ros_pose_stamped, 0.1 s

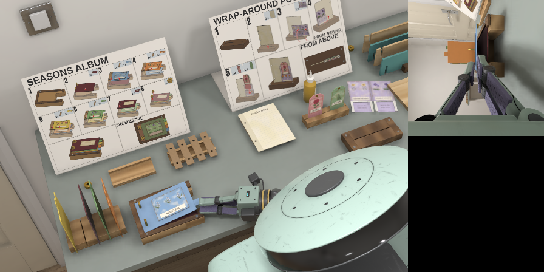R 607 53 61, 50 86 -14, -1 -16 -99, 5. Base. Camera -224 288 1337, 62 -19 -76, -39 -92 -9
pose: {position: {x: 0.6067, y: 0.0525, z: 0.0610}, orientation: {x: -0.736, y: 0.172, z: -0.191, w: 0.627}}
gripper: {position: 0.0051}
base: {forward: 0.0000, left: 0.0000, turn_left: 0.000}

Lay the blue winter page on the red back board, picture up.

pose: {position: {x: 0.6069, y: 0.0406, z: 0.0644}, orientation: {x: -0.736, y: 0.175, z: -0.191, w: 0.625}}
gripper: {position: 0.0076}
